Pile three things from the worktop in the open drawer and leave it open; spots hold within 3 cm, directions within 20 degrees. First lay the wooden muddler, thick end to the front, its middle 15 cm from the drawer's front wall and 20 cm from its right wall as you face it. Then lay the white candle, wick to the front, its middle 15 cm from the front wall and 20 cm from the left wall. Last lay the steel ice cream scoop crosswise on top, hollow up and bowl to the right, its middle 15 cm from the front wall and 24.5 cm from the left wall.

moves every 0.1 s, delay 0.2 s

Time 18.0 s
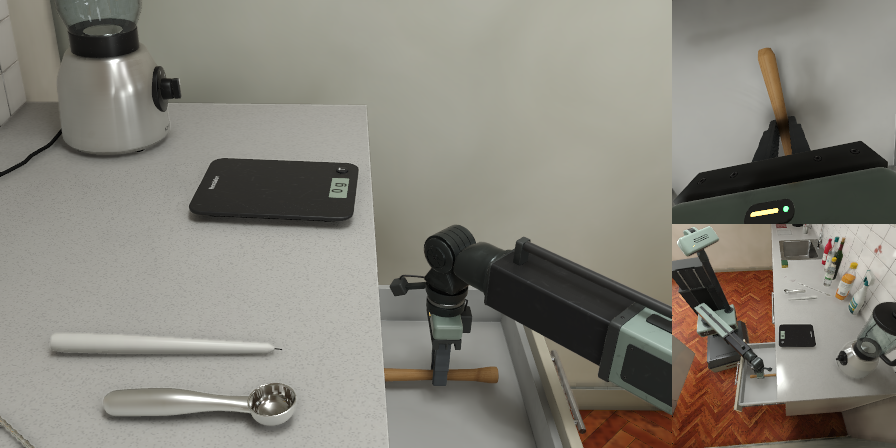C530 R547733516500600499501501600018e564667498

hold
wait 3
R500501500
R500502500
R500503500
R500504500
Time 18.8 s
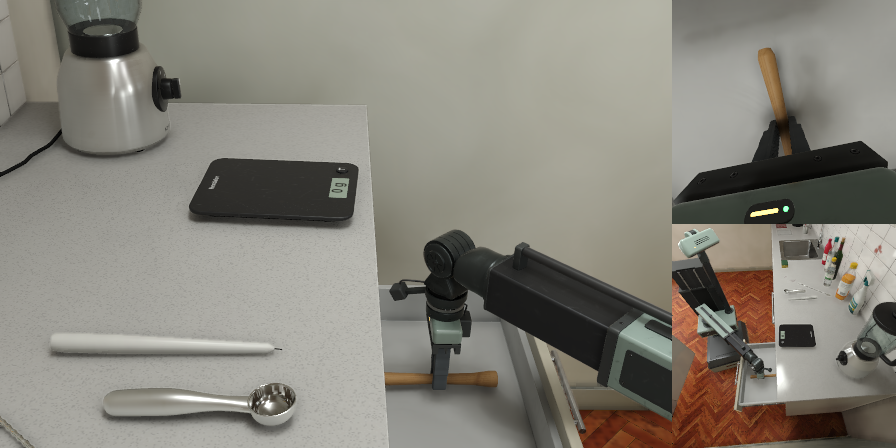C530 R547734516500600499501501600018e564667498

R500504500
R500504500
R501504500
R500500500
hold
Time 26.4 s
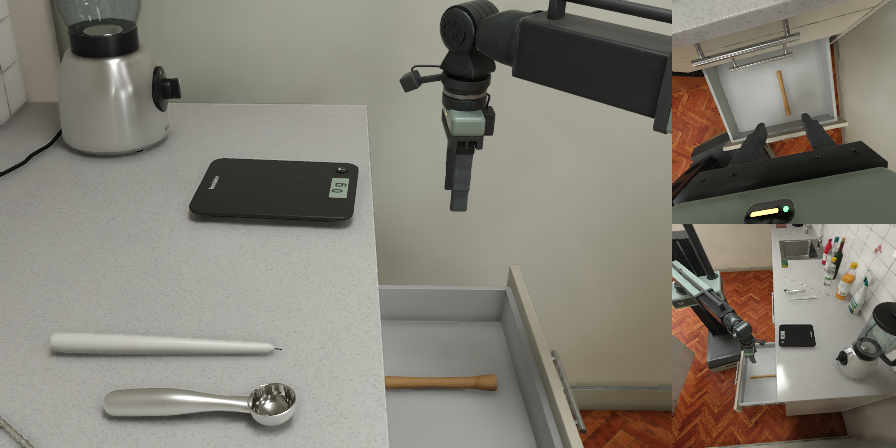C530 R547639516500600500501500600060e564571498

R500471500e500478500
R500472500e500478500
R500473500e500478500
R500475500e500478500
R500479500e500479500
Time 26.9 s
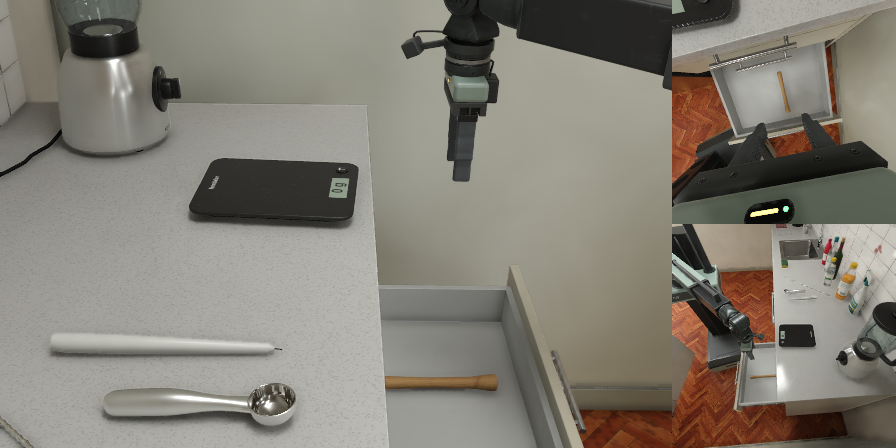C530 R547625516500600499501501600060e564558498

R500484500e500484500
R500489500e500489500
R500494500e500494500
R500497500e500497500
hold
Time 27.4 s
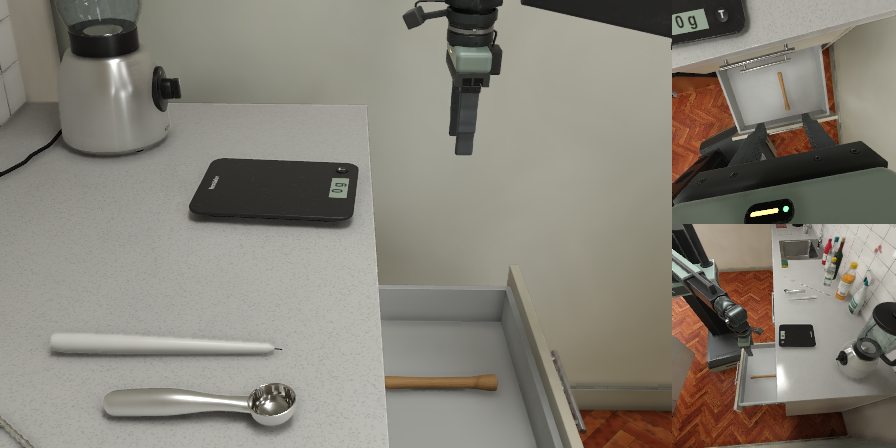C530 R547618516500600500501500600060e564550498

hold
R492500490
R482500479
R473500468
R468500461
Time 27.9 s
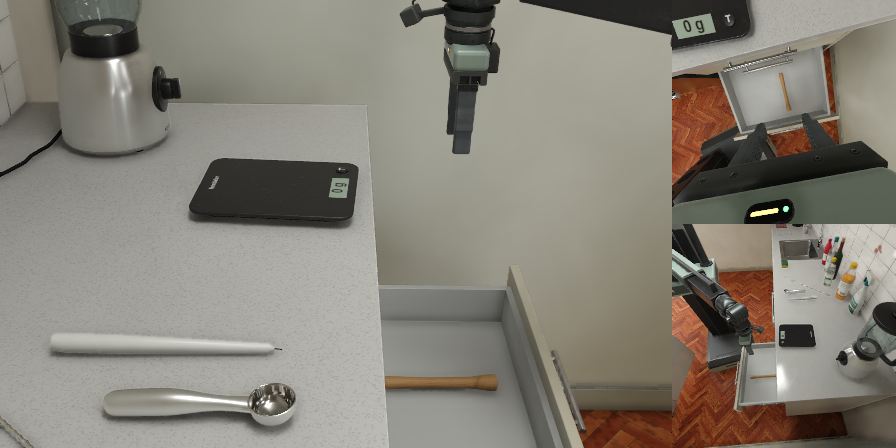C530 R543617512500600500501500600060e561550494

R465500457
R464500457
R464500458
R464500458
R464500458
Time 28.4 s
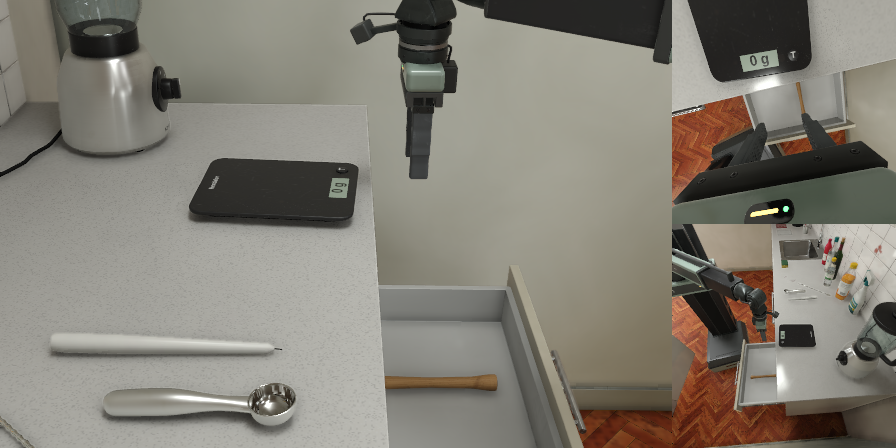C530 R525617490501600500501500600060e545550475

R464500458
R464500457
R465500458
R464500457
R464500457
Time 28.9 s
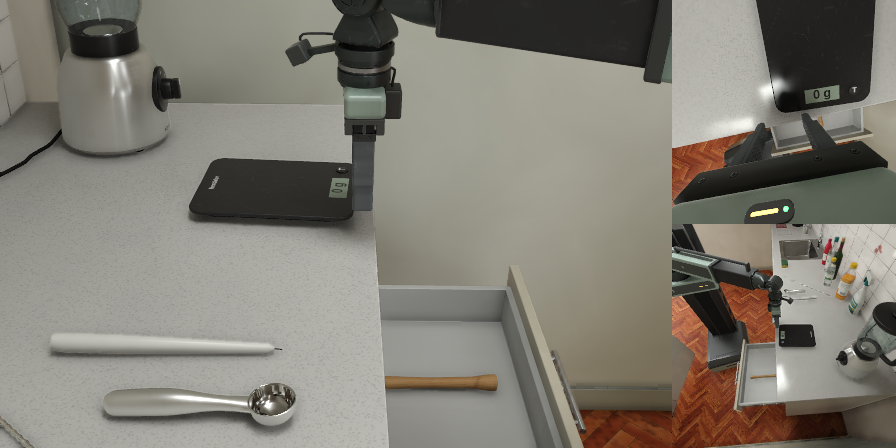C530 R503617465501600500501500600060e527550456

R464500458
R464500458
R465500458
R465500458
R465500458
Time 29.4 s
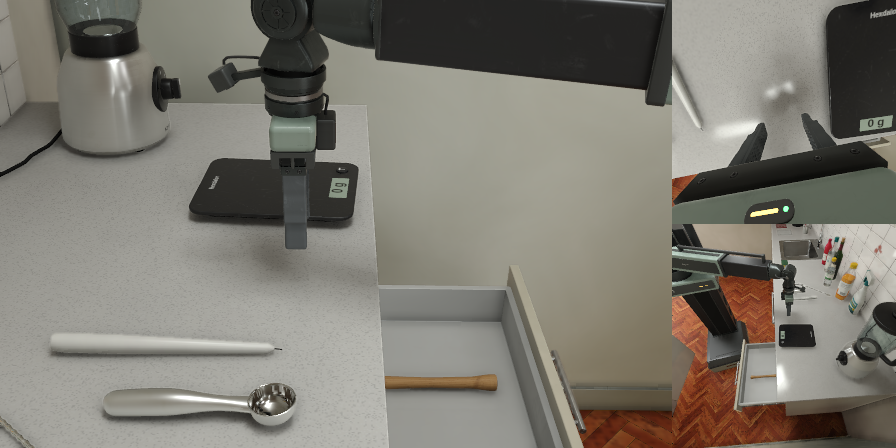C530 R486617444501600500501500600060e509550437

R464500457
R464500457
R464500458
R465500458
R466500460
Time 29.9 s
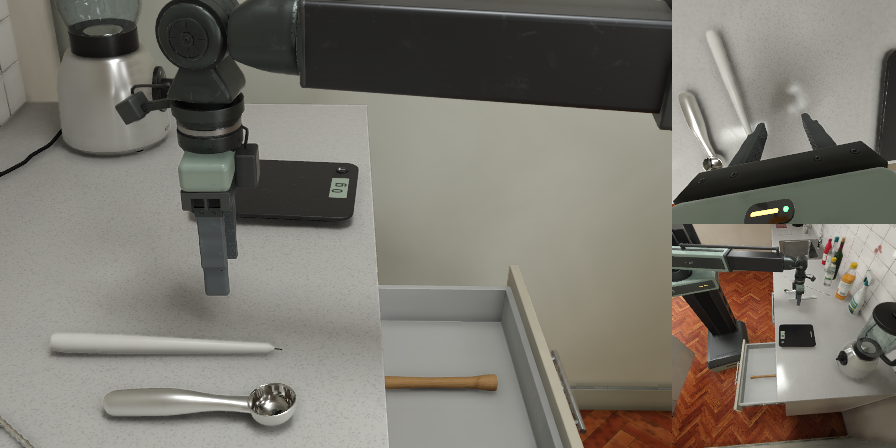C530 R466617421501600500501500600060e490550417

R473500467
R481500478
R491500489
hold
R500500500
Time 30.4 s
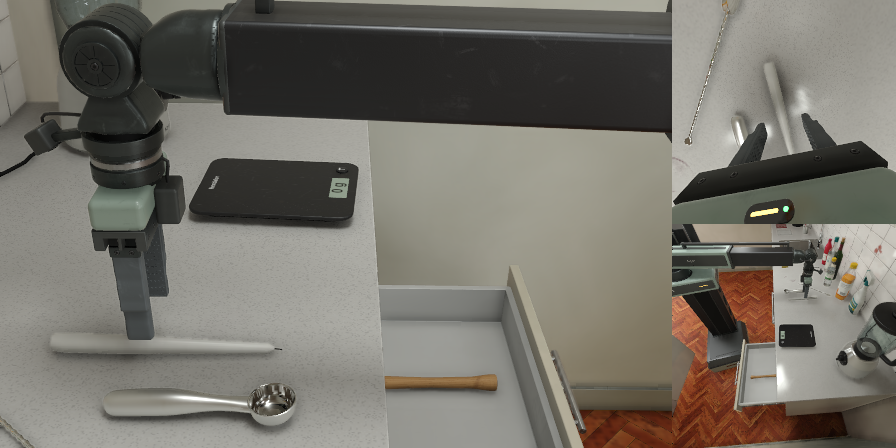C530 R454617406501600500501500600060e478550404

hold
hold
R500505500e501505501
R500513500e501513501
R500520500e501519501
R500523500e501522500
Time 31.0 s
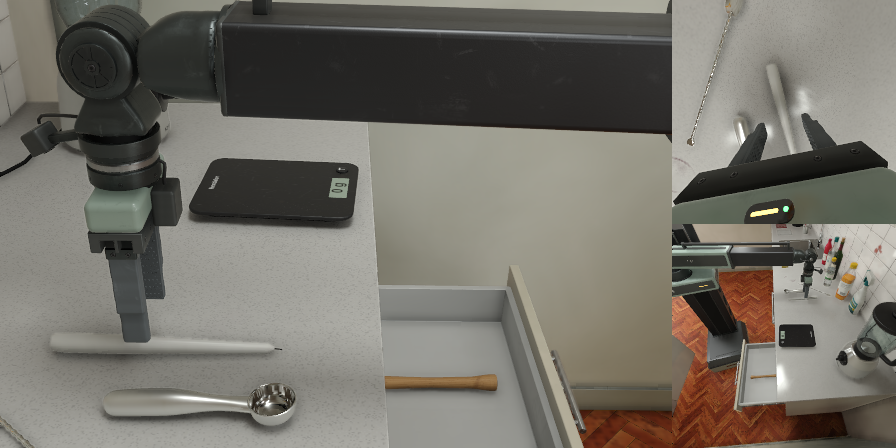C530 R454620406500600499501501600060e478553404

R500519500e500520500
R500512500e500512500
hold
hold
hold
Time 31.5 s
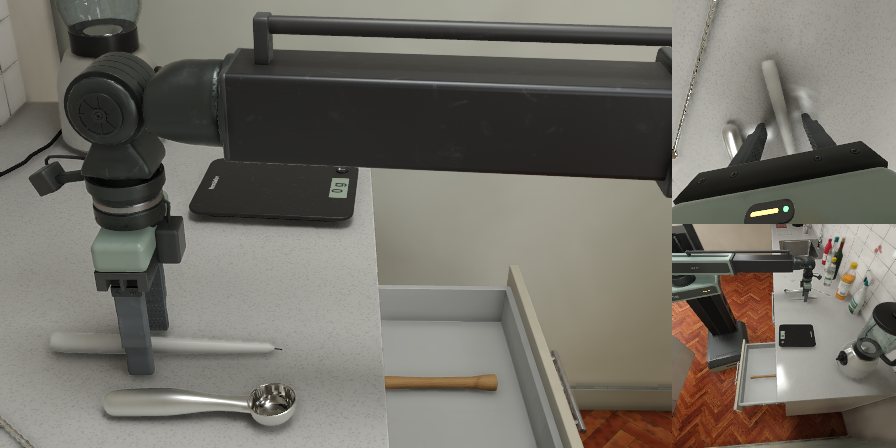C530 R454628406500600500501500600060e478561404

hold
R500500500500500500460
R500500500500500500460
R500500500500500500460
R500500500500500500464
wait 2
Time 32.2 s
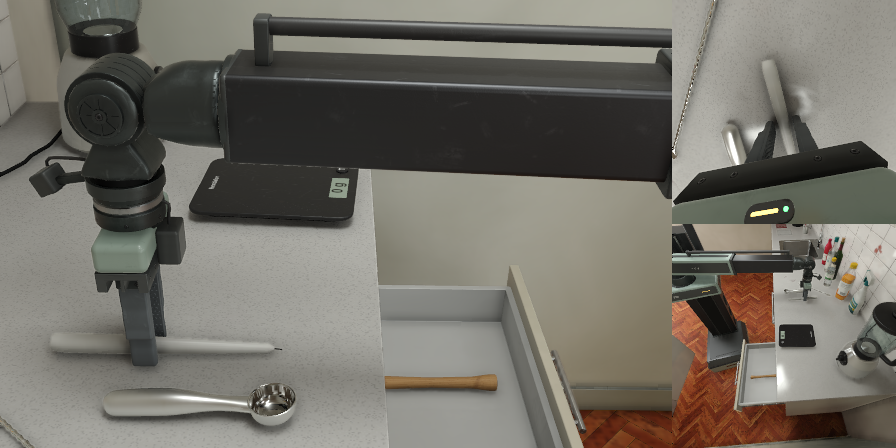C530 R454628406500600500501500600020e478561404

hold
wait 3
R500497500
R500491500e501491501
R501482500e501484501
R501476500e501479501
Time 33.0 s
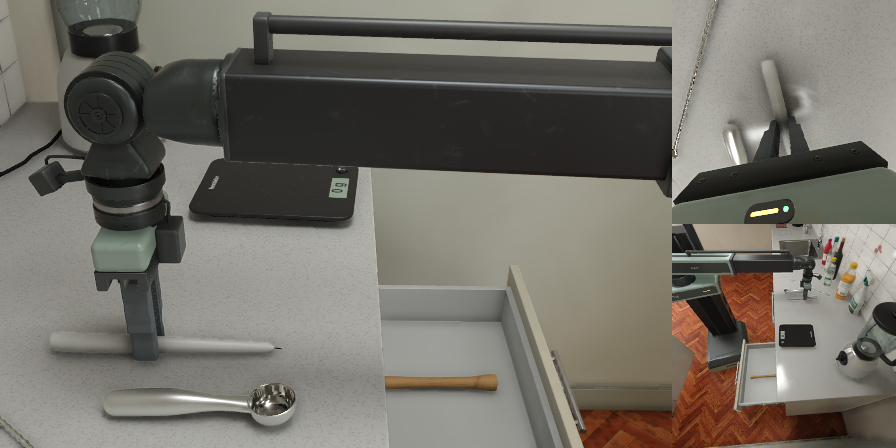C530 R454626406500600499501501600016e478559404

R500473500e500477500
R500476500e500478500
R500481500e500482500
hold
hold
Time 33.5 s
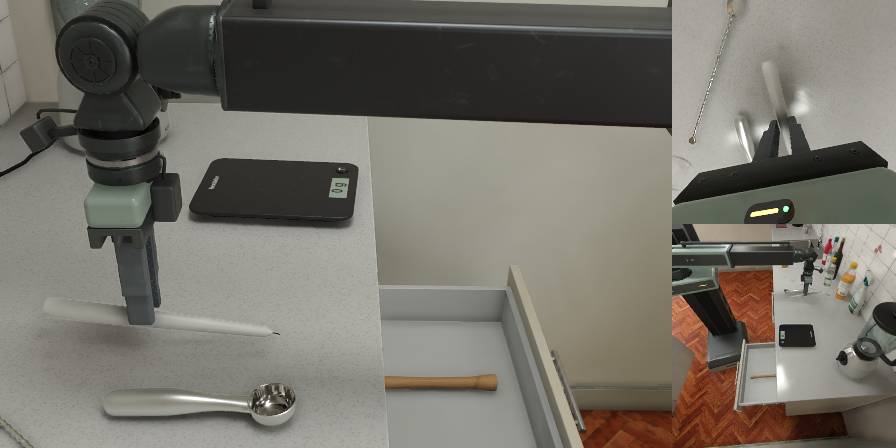C530 R454614406500600499501501600011e478547404

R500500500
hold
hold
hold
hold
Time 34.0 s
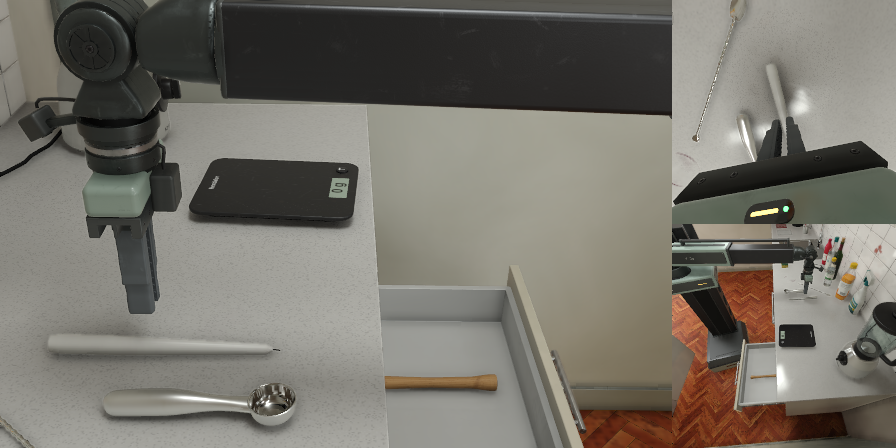C530 R454614406500600500501500600010e478547404

R500500500500500500540
R500500500500500500540
R500500500500500500540
R500500500500500500540
R500500500500500500521
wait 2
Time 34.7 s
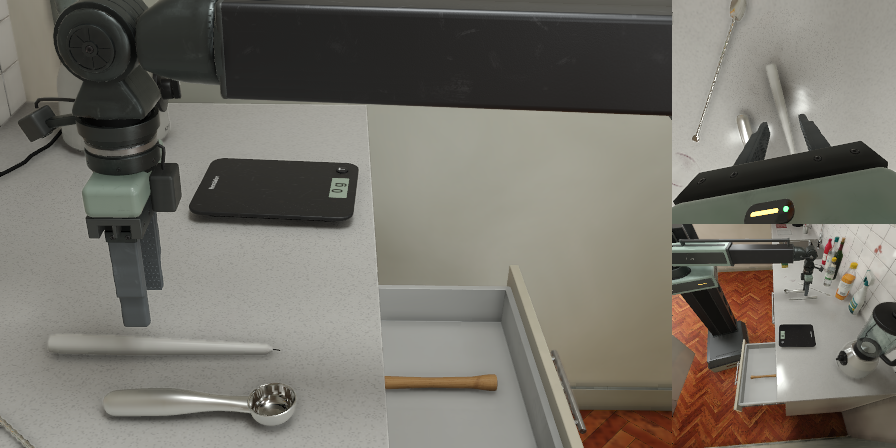C530 R454614406500600500501500600050e478547404

hold
hold
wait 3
R500501500
R500505500e500505500
R500510500e500510500
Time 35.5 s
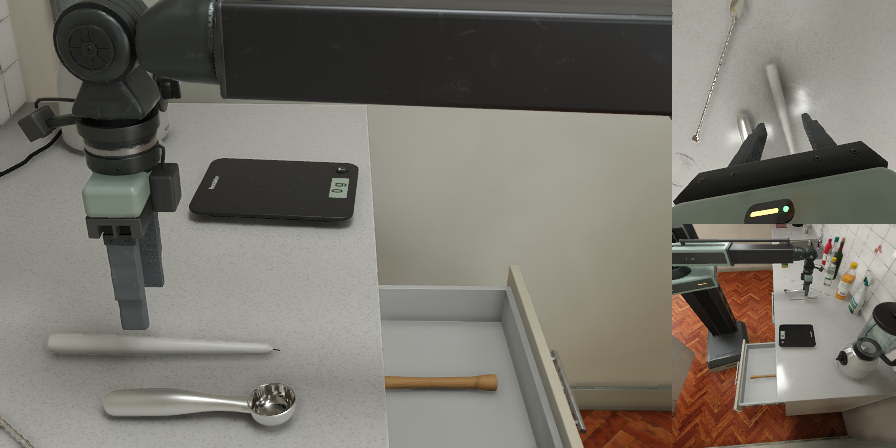C530 R454614406500600500501500600060e478547404

R500512500e500512500
R500508500e500508500
hold
hold
hold
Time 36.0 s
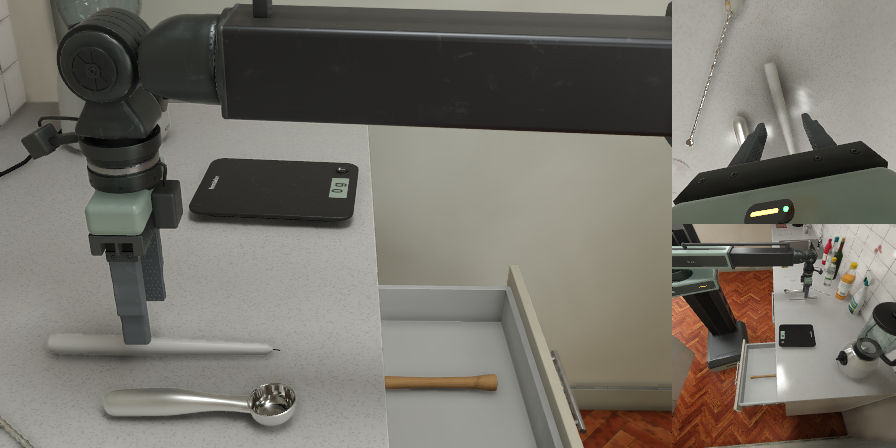C530 R454618406500600500501500600060e478551404

R500503500e500503500
R500510500e500511500
R500518500e500518500
R500523500e500522500
R500520500e500521500
R500513500e500513500
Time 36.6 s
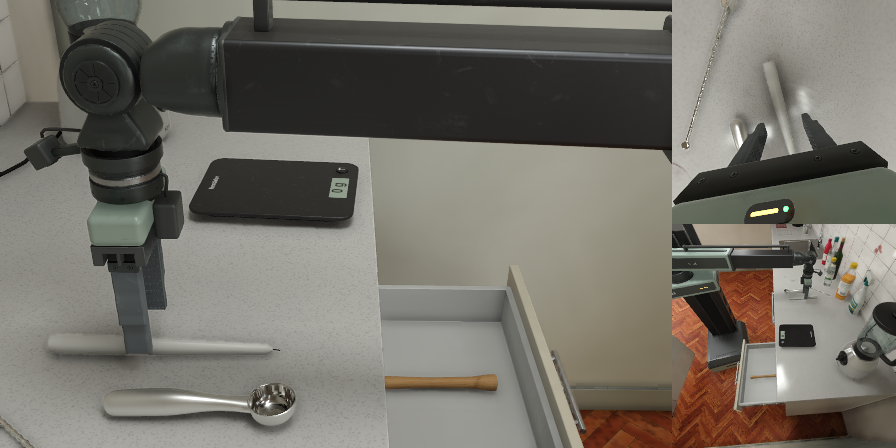C530 R454624406500600500501500600060e478557404

hold
hold
hold
hold
R500500500500500500460
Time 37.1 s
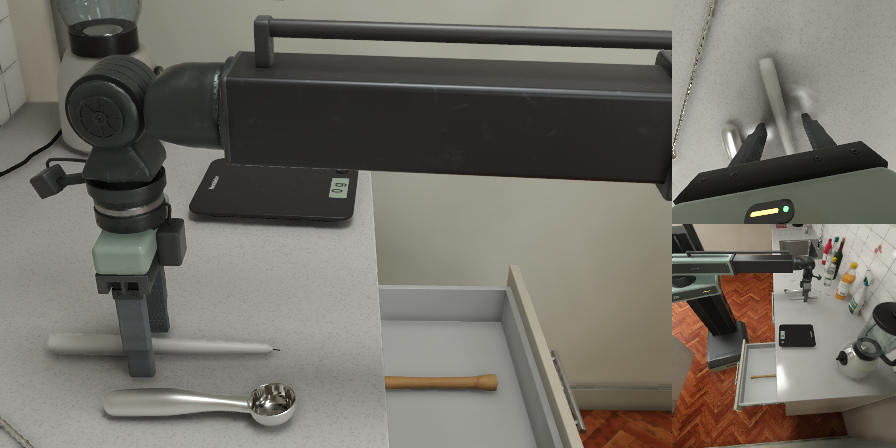C530 R454628406500600500501500600060e478561404

R500500500500500500460
R500500500500500500460
hold
R500500500500500500471
hold
hold
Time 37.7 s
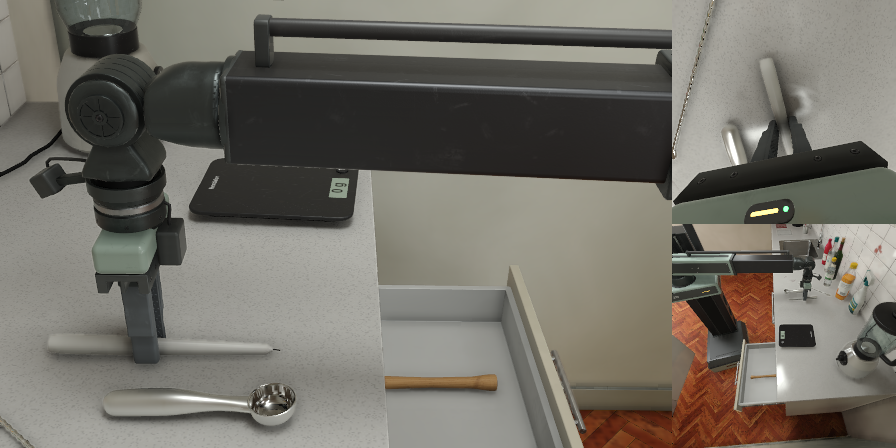C530 R454628406500600500501500600016e478561404

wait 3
R500498500
R500492500e500492500
R500483500e500484500
R500476500e500479500
R500473500e500477500
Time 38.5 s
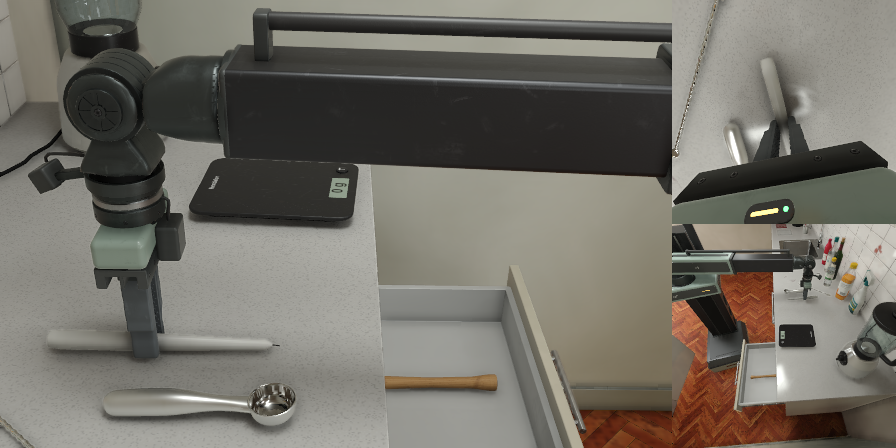C530 R454624406500600500501500600016e478557404

R500475500e501477500
R501480500e501480500
R501489500e501489500
R500497500
hold
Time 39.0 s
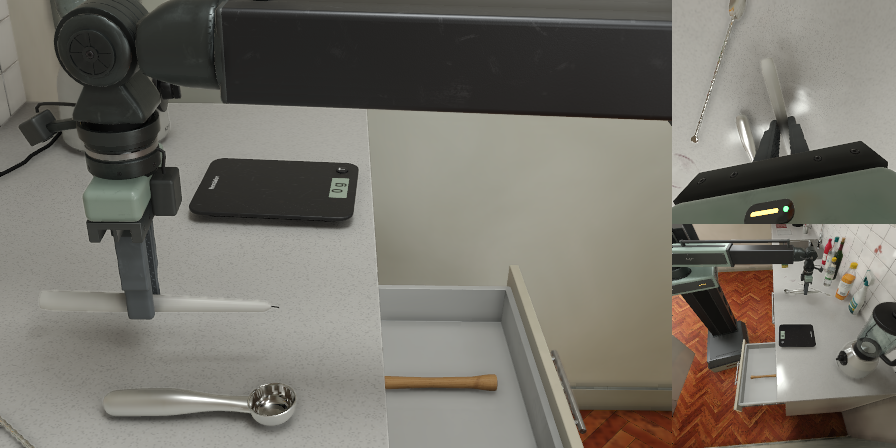C530 R454614406500600500501500600016e478547404

hold
hold
R509500509
R518499519
R528499529
R534500535
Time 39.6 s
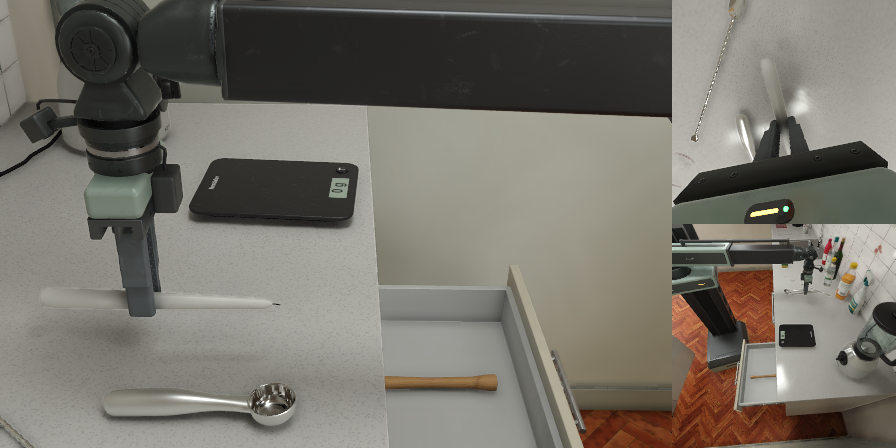C530 R456614408500600500501500600016e482547408

R538500537
R538500538
R538500538
R537500538
R537500538
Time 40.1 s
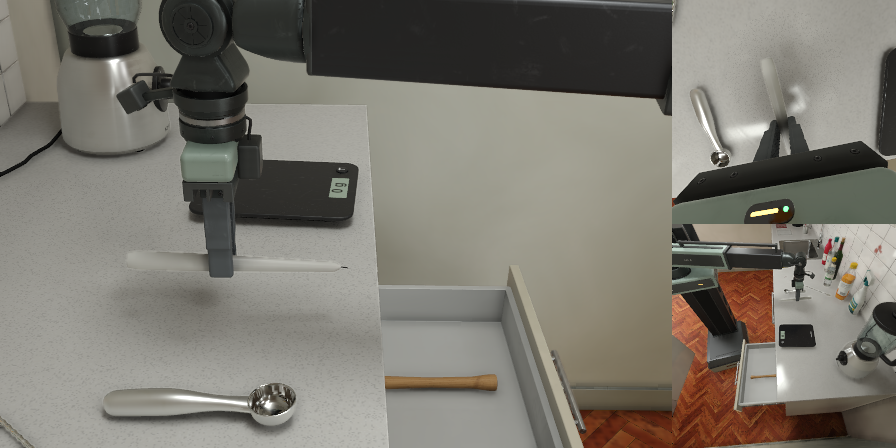C530 R477614429500600499501501600016e502547425

R537499538
R538499538
R538500538
R537500538
R537500538
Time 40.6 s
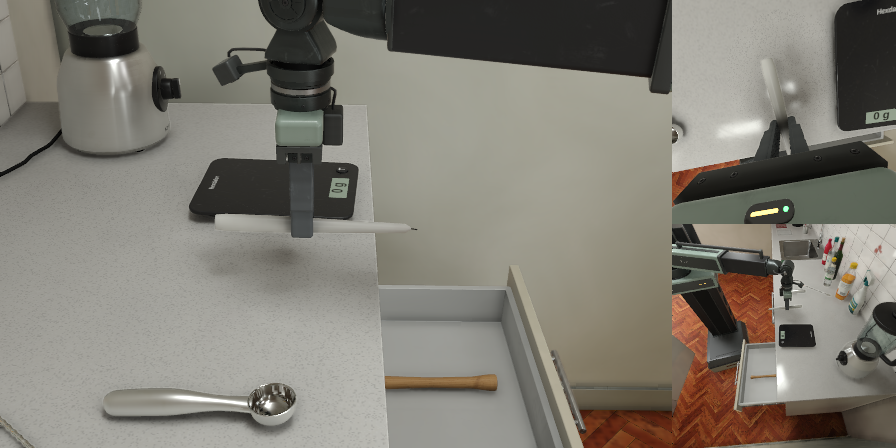C530 R495614448500600499501501600016e521547442

R537500538
R537500537
R537500537
R537500538
R537500538
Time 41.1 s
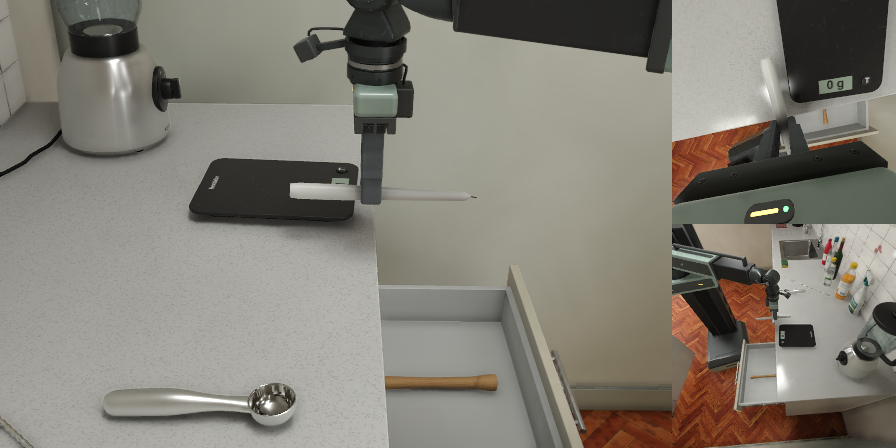C530 R516614468500600499501501600016e540547459

R537500538
R537500537
R536500536
R529500529
R520500520
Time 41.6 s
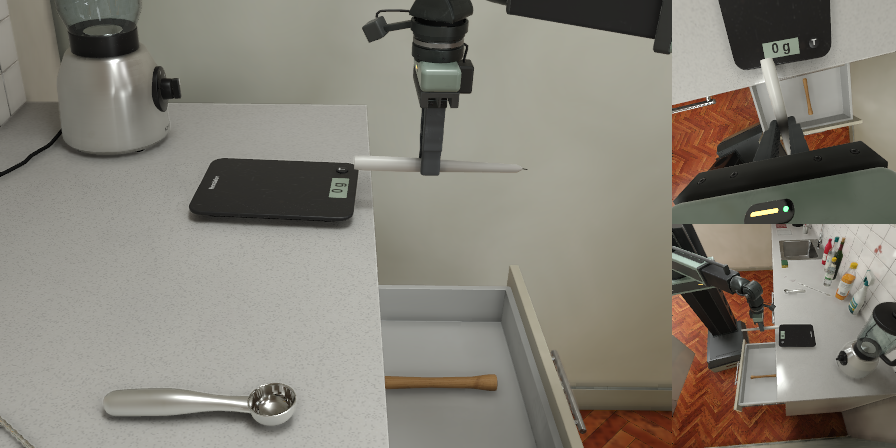C530 R538614490500600499501501600016e558547475

R510500510
R503500503
hold
hold
hold
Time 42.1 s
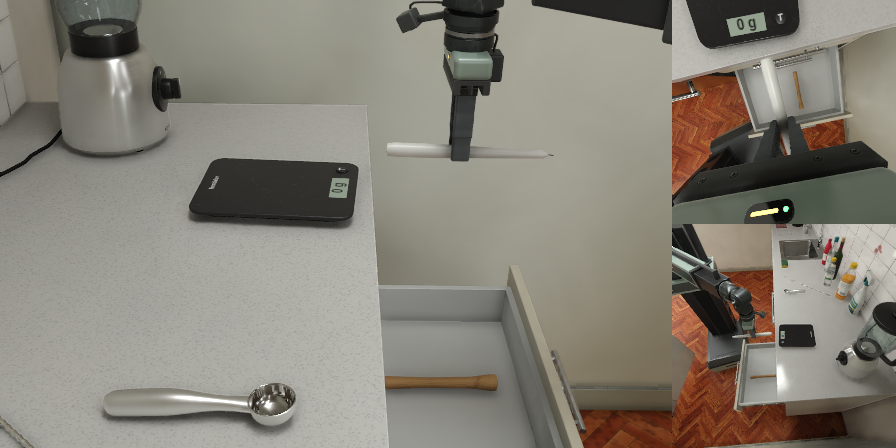C530 R543614496500600500501500600016e562547480

R500503500e501503500
R500506500e501507500
R500510500e501510500
R500513500e501513500
R500516500e501517500
R500519500e501519500
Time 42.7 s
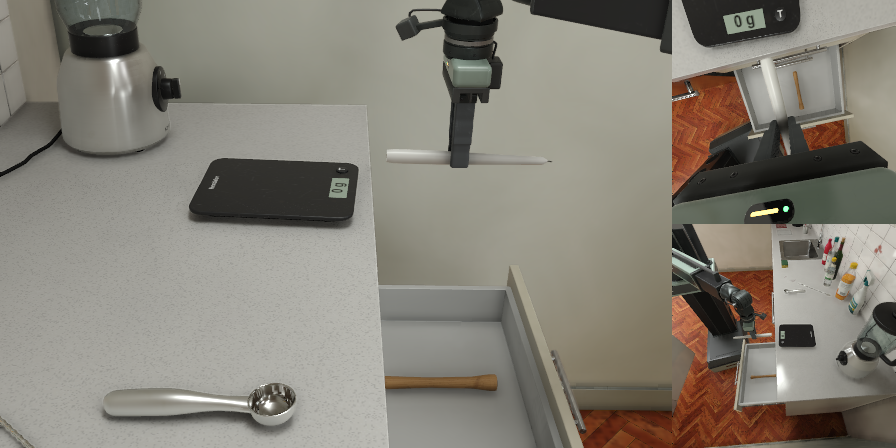C530 R543618496500600499501501600016e562551480

R500522500e501521500
R500525500e501522500
R500528500e501522500
R500529500e501522500
R500528500e501522500
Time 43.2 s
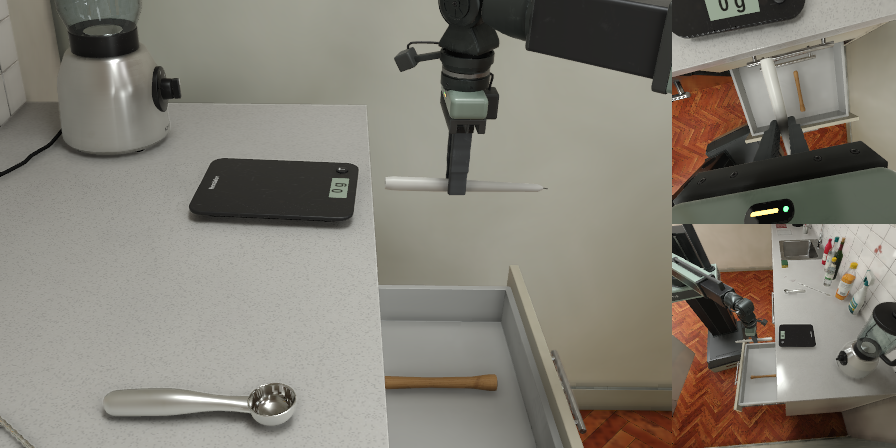C530 R543631496500600499501501600016e562562480

R500529500e501522500
R500528500e501522500
R500529500e501522500
R500529500e501522500
R500529500e501522500
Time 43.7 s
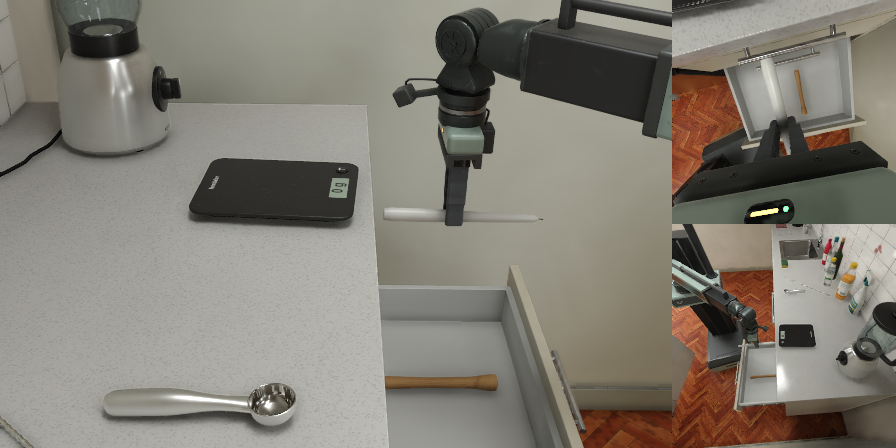C530 R543643496500600499501501600016e562575480

R500529499e501522500
R500529499e501522500
R500529500e501522500
R500529500e501522501
R500528500e501522500
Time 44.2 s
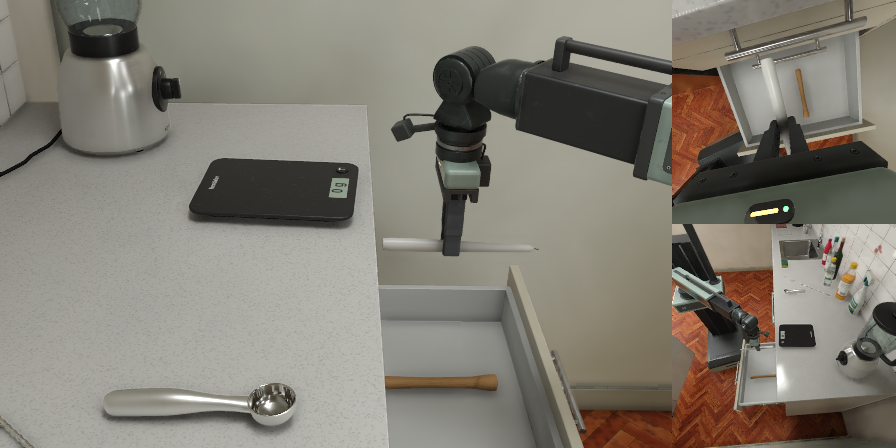C530 R543654496500600499501501600016e562587480

R500528500e501522500
R500529500e501522500
R500529500e501522500
R500528500e501522500
R500528500e501522500
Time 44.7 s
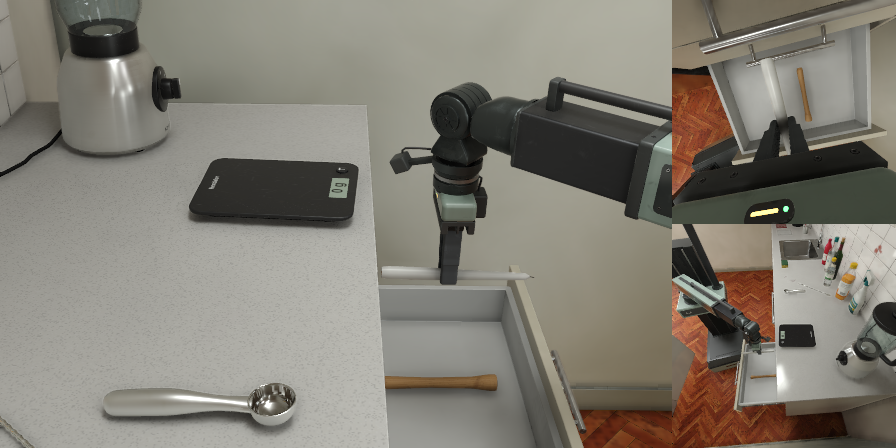C530 R543667496500600499501501600016e562600480

R500528500e501522500
R500528500e501522500
R500528500e501522500
R500529500e501522500
R500529500e501522500
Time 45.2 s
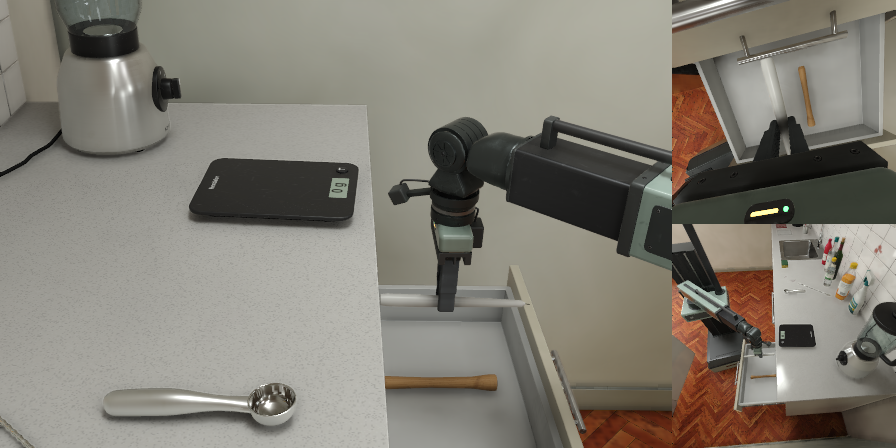C530 R543679496500600499501501600016e562612480

R500529500e501522500
R500528500e501522500
R500528500e501522500
R500528500e501522500
R500529500e501522500
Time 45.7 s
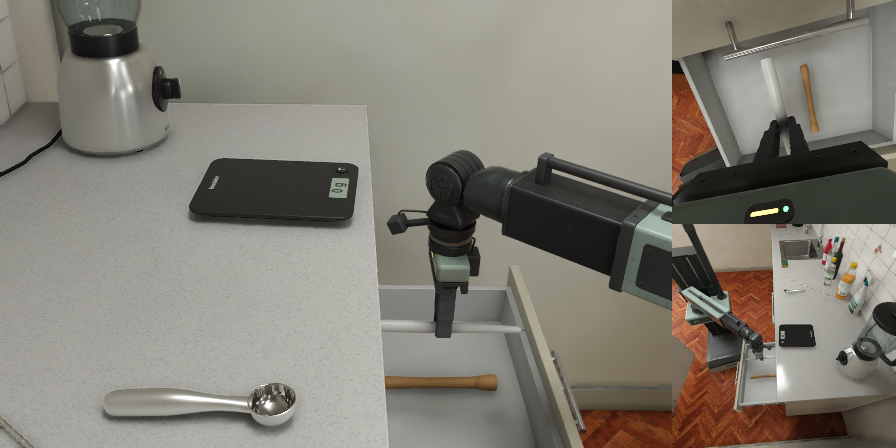C530 R543692496500600499501501600016e562625480

R500528500e501522500
R500528500e501522500
R500527500e501522500
R500526500e501522500
R500523500e501522500
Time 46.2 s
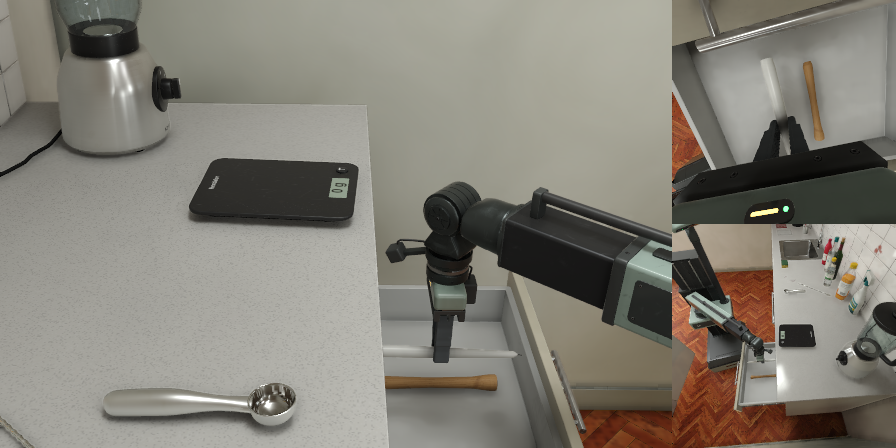C530 R543704496500600499501501600016e562637480

R500519500e501519500
R500513500e501513500
R500508500e501508500
R500505500e501505500
hold
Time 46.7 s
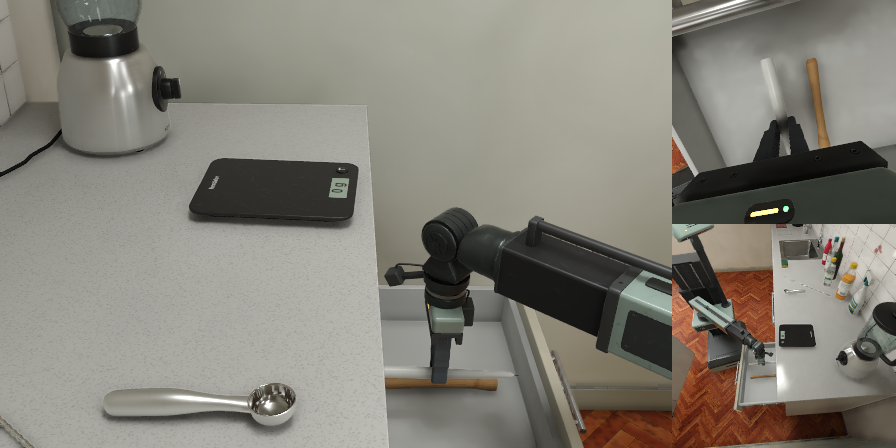C530 R543713496500600499501501600016e562646480

hold
hold
R500502499
R500508499e501509500
R500516500e501516500
R500524500e501521501
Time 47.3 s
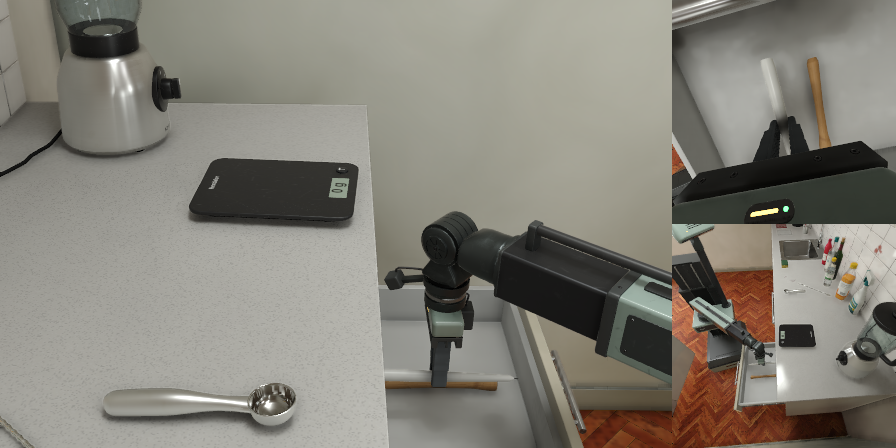C530 R543715496500600500501500600016e562648480

R500529500e501523501
R500529500e501523500
R500528500e501522501
R500528500e501522500
R500527500e501522500
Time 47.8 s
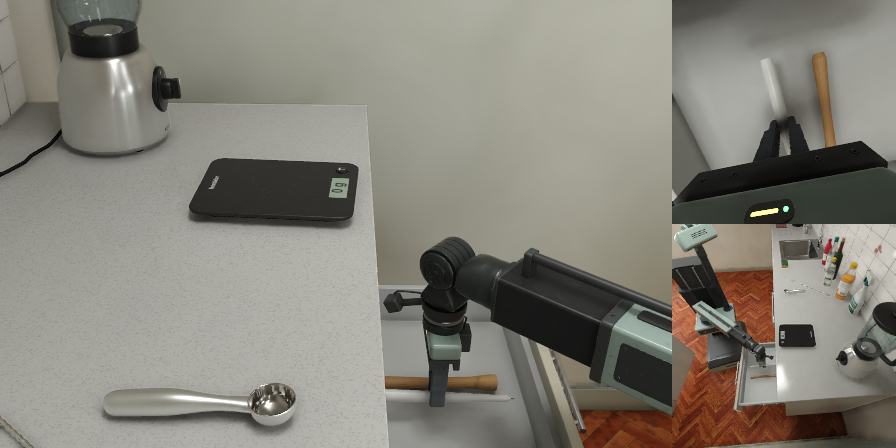C530 R543728496500600499501501600016e562660480

R500522500e501522500
R500513500e501513500
hold
hold
hold
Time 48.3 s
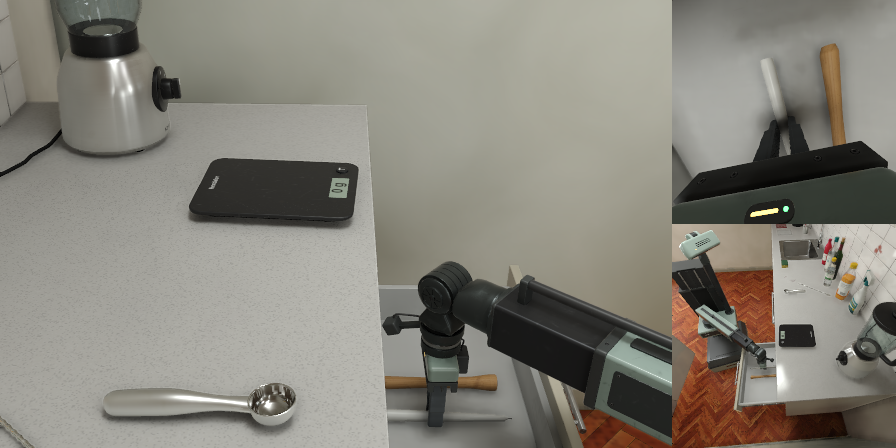C530 R543736496500600499501501600016e562669480

hold
R500500500500500501540
R500500500500500501540
R500500500500500500540
R500500500500500500540
R500500500500500500537
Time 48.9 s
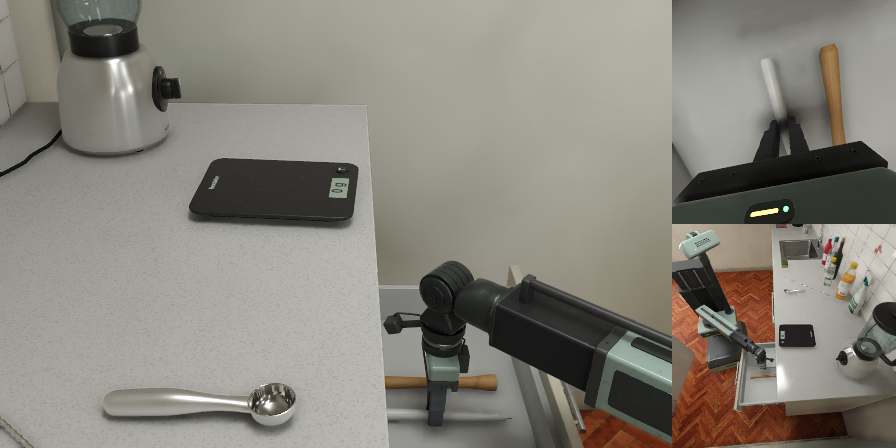C530 R543736496499600499501501600023e562669480

hold
hold
hold
hold
hold
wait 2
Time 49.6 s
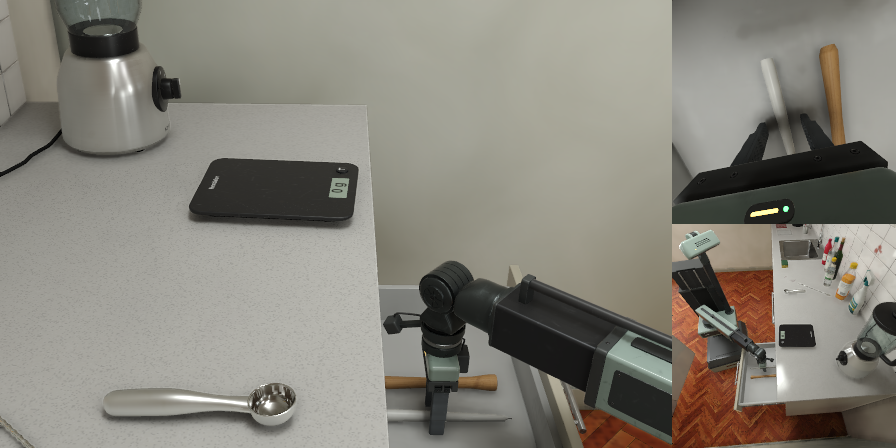C530 R543736496499600499501501600059e562669480

hold
R500499500
R500494500e499494500
R500486500e499486500
R500478500e499480500
R500472500e499478501
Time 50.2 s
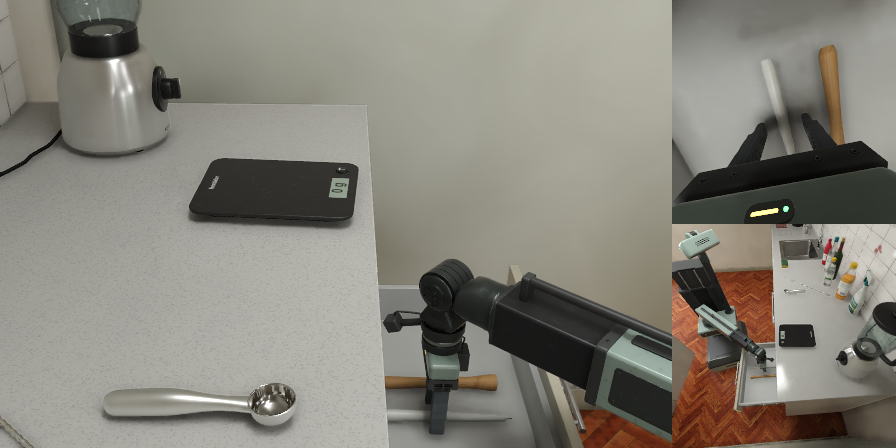C530 R543732496499600500501500600060e562666480

R500471500e499478501
R500471500e499478500
R500472500e499478500
R500477500e499478500
R500486500e499486500
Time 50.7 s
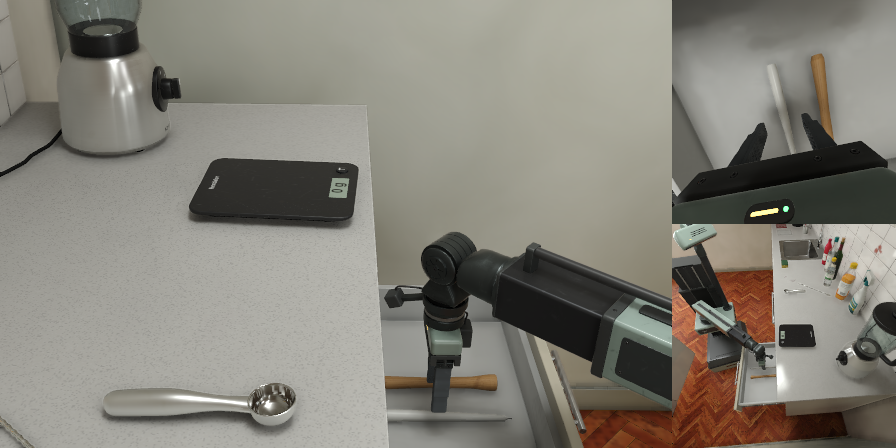C530 R543719496499600500501501600060e562653480

hold
hold
R500500500
R500498500
R500494500e499494500
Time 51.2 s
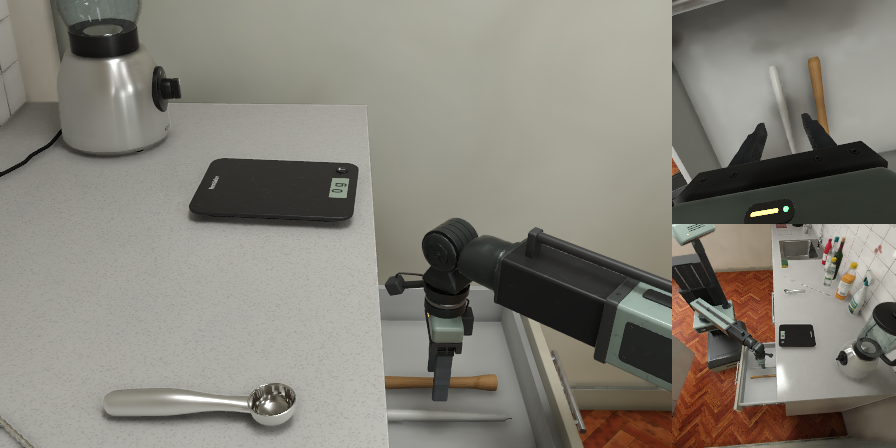C530 R543717496499600499501501600060e562650480

R500490500e499491500
R500488500e499488500
R500485500e500485500
R500481500e500482500
R500478500e500479500
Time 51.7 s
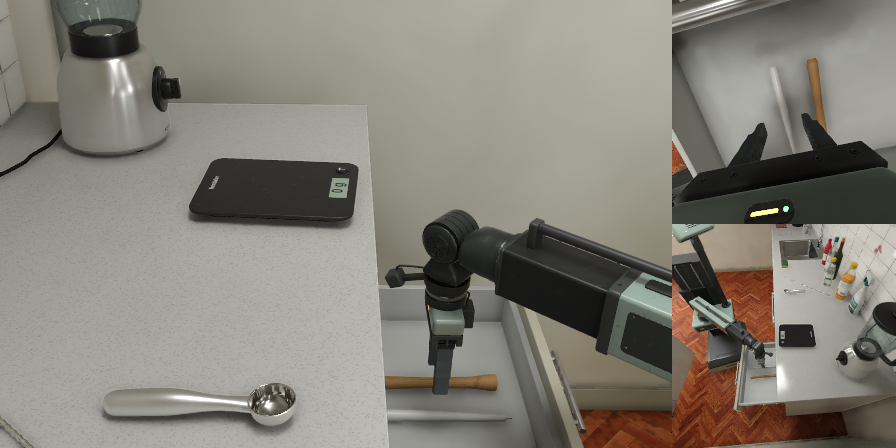C530 R543712496499600499501501600060e562645480

R500475500e500478500
R500473500e500478500
R500471500e500478500
R500471500e500478500
R500471500e500478500
